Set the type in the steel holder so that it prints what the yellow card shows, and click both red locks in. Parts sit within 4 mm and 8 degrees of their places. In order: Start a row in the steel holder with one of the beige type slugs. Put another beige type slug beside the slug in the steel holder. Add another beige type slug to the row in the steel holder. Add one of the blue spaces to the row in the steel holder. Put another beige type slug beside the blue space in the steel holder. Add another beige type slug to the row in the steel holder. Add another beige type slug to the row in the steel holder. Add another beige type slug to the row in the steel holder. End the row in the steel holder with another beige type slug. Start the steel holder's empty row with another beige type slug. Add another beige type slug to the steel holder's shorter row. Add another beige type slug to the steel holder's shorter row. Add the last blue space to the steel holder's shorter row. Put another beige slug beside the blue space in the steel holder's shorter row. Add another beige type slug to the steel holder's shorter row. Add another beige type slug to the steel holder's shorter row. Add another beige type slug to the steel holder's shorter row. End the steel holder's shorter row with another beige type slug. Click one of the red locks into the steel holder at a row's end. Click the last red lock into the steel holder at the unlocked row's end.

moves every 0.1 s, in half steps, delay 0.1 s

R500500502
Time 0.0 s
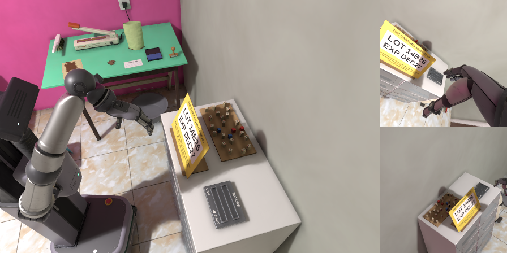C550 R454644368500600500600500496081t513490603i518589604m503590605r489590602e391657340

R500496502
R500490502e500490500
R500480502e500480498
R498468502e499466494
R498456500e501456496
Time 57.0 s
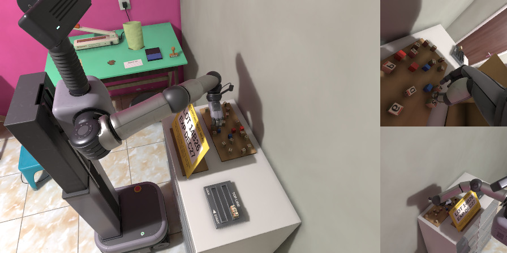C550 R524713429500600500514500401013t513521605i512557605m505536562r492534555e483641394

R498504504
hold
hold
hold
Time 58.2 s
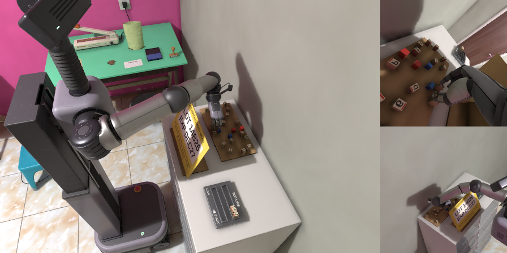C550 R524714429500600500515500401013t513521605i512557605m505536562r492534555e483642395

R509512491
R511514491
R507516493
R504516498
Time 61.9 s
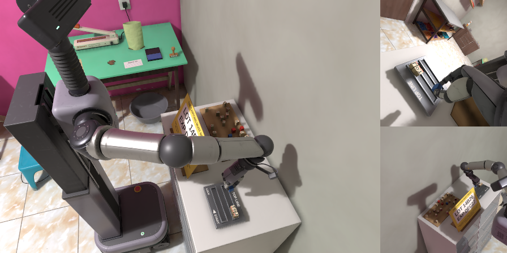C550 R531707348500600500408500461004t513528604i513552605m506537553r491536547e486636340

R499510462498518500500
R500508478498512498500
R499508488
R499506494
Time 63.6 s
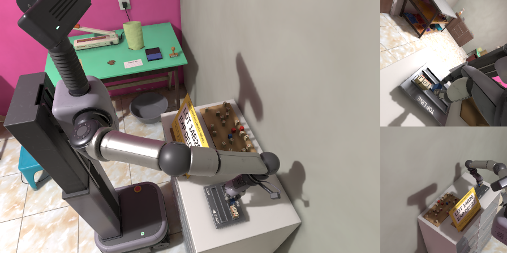C550 R532710339500600500403500475004t513528604i513552605m506537553r491536547e486640337

R498502502500502500500
R498508502498504498500
R498518502
R498524502498504500500
R498526502500502500500
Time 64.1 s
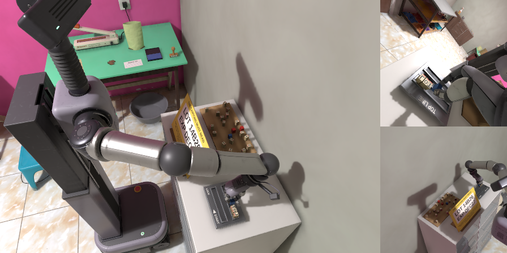C550 R532712340500600499403500476004t513528604i513552605m506537553r491536547e486640337

R498524502
R498520500t500509498i502489497
R498516500
R498512500
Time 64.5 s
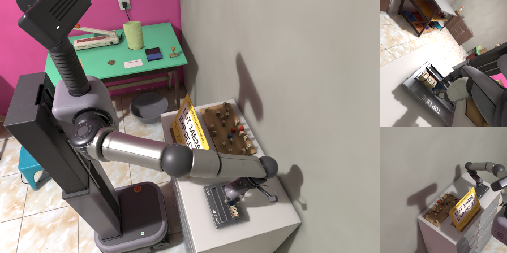C550 R532716340500600499403500477004t512528605i513552605m506537553r491536547e487643338

R500508498
hold
R500502496t501511497i501490497
hold
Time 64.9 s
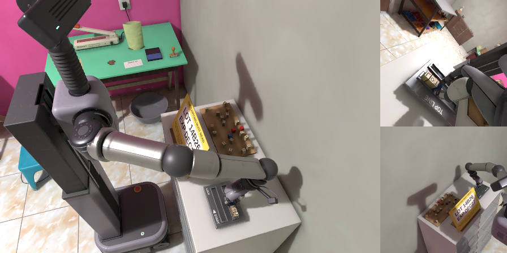C550 R532717339500600499403500477004t512528605i513552605m506537553r491536547e487644339

R498500498
R498500500
R498502500
hold
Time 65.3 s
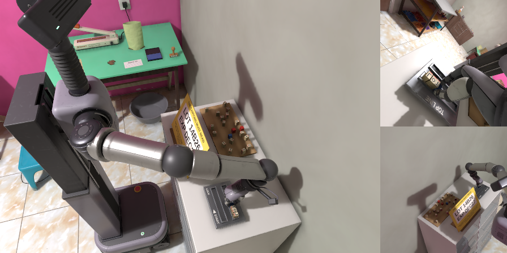C550 R532718339500600499403500477004t512528605i513552605m506537553r491536547e487645338

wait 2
Rt501505498i501495498
Rt501500500i500499500
Rt500498500i500502500
Rt500497500i500503500
Rt500496500i500504500
Rt500494500i500505500m500500502r500499502
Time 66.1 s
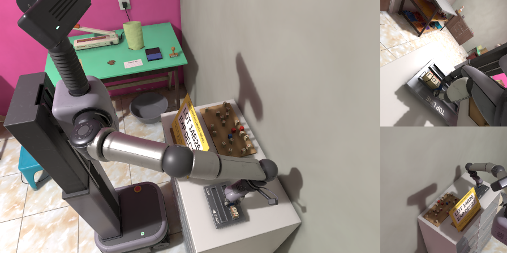C550 R532718339500600499403500477008t512526605i513554605m506537553r491536547e487645339

Rt501496500i500502500m500500505r500499504
Rr500499504
Rm500500505r500499505
Rm499500505r500499505
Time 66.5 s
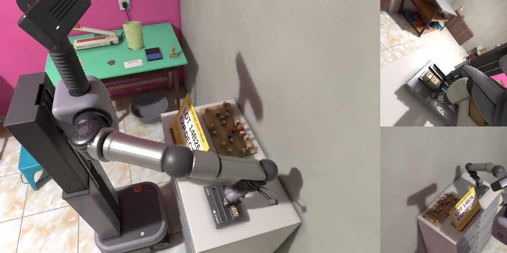C550 R532718339500600499403500477014t513521605i513558605m506537557r492535550e487645339

R498492502
R498482502m500499503
R497470510500494500500m500500501r500500501
R496460522500482500500m500500501
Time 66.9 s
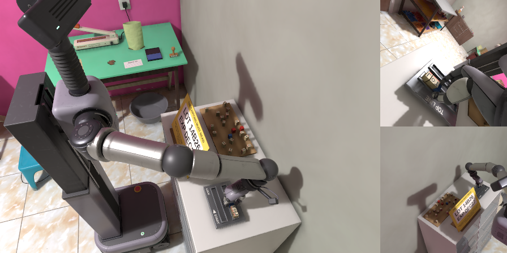C550 R532717339500600499403500477013t513521605i513557605m505537562r492534555e487644338

R494458547500462500500
R492462573500442500500
R492468597500422500500
R492476615500406500500e503448554
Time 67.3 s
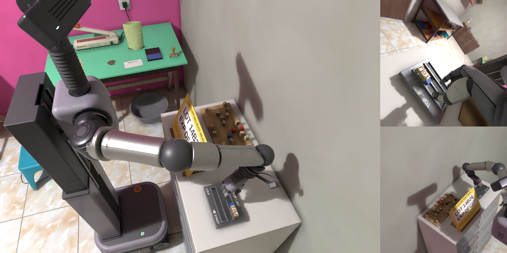C550 R531711346501600499410500456013t513521605i513557605m505537562r492534555e487639339

R490482625500396500500
R489488629500392500500
R487492632500390500500
R489494631500390500500
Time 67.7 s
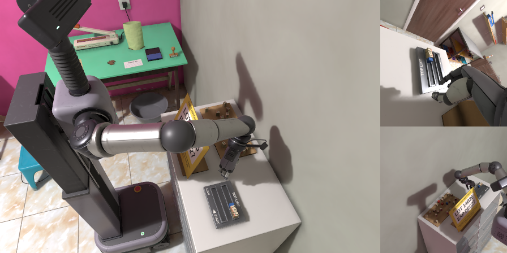C550 R530708366501600500449500414013t513521605i513557605m505537562r492534555e487631349

R489498633500390500500
R489502633500390500500
R489506627500394500500
R489508613500404500500
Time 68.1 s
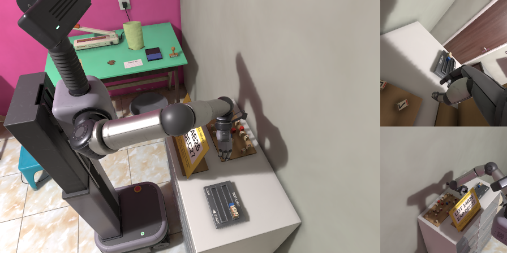C550 R529708387500600500508500400013t513521605i513557605m505537562r492534555e487626359

R490510595500420500500
R492512575500438500500
R493512557500454500500
R495512541500466500500
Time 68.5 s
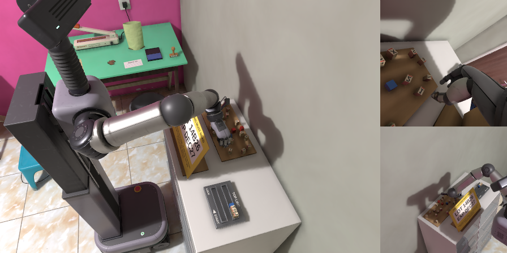C550 R528710402500600500550500414013t513521605i513557605m505537562r492534555e486625367

R496510528500478500500
R498508518500486500500
R497508510502492500500
R499506506
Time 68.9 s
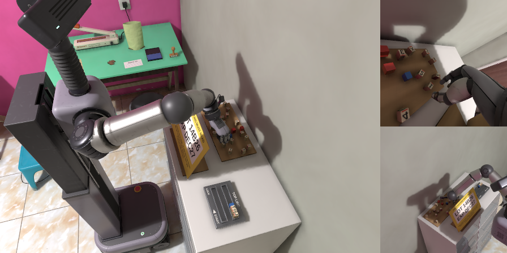C550 R528712407500600500561500421013t513521605i513557605m505537562r492534555e486626369

R498504502500498500500
hold
hold
hold
hold
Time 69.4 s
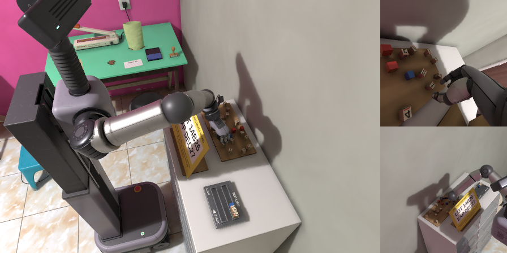C550 R528713407500600500562500422013t513521605i513557605m505537562r492534555e487626370

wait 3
R502502500
R508506499
R512510499
R512514499
R508516501
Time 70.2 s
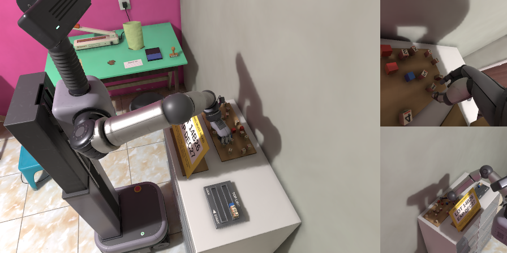C550 R529714407500600500562500422013t513521605i513557605m505537562r492534555e487627370

R504516502
R502518502
R500518500
R498516500
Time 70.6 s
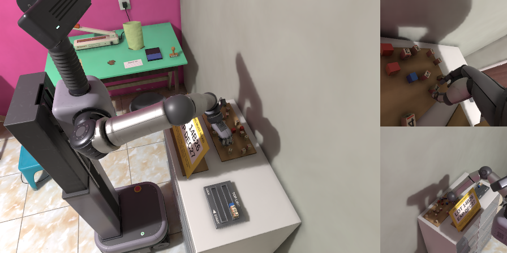C550 R530717407500600500562500422013t513521605i513557605m505537562r492534555e488629371

R498510500t500505500i500496500
R498506500t500506500i500495500
Ri500495500
Rt499506500i500495500
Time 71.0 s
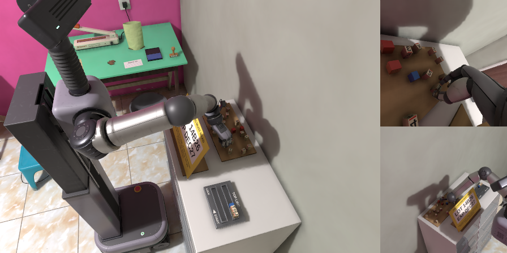C550 R530719407500600500562500422007t513525605i513554606m505537562r492534555e488631371

Rt499506500i500494500
Rt500504499i500496499
Rt501507497i501492497m500500499r500500499
Rt502510496i502490496m500500497r500500497
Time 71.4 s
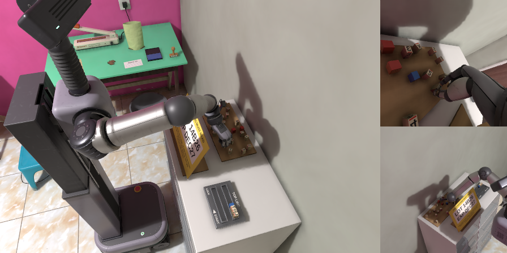C550 R530719407500600500562500422005t512527605i513552606m505537562r492534555e488631371

R498498502
R498488502t501512497i501490497m500500497
R498478502m500500497r500500498
R498460500r500500498
